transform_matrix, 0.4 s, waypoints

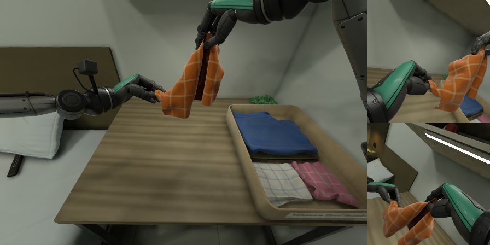R 535 -49 1191, 30 38 -88, 77 45 45, 0, tips 15 54 118, 20 60 126, 3 57 125, -13 51 122, -27 53 110. L 543 69 1064, 16 -88 -44, -97 -6 -25, 0, tips 13 -45 123, 21 -53 126, 2 -50 125, -13 -47 122, -28 -49 110. Base. Head 0 32. Camera 155 0 1283, 76 0 -65, 0 -100 0
right matrix: -0.569 0.767 0.296 0.535 0.808 0.454 0.377 -0.049 0.155 0.454 -0.878 1.191; gripper: 0.000; thumb: 0.015 0.054 0.118; index: 0.020 0.060 0.126; middle: 0.003 0.057 0.125; ring: -0.013 0.051 0.122; little: -0.027 0.053 0.110
left matrix: -0.194 -0.967 0.164 0.543 -0.463 -0.057 -0.885 0.069 0.865 -0.247 -0.437 1.064; gripper: 0.000; thumb: 0.013 -0.045 0.123; index: 0.021 -0.053 0.126; middle: 0.002 -0.050 0.125; ring: -0.013 -0.047 0.122; little: -0.028 -0.049 0.110
base: 0.000 0.000 0.000
head: 0.000 0.559

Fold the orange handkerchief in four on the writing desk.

right matrix: -0.559 0.778 0.287 0.535 0.812 0.445 0.377 -0.055 0.166 0.444 -0.881 1.186; thumb: 0.019 0.072 0.107; index: 0.020 0.036 0.116; middle: 0.005 0.046 0.120; little: -0.028 0.053 0.110
left matrix: -0.297 -0.946 0.132 0.548 -0.582 0.070 -0.810 0.081 0.757 -0.317 -0.571 1.096; thumb: 0.020 -0.079 0.103; index: 0.019 -0.031 0.115; middle: 0.005 -0.040 0.119
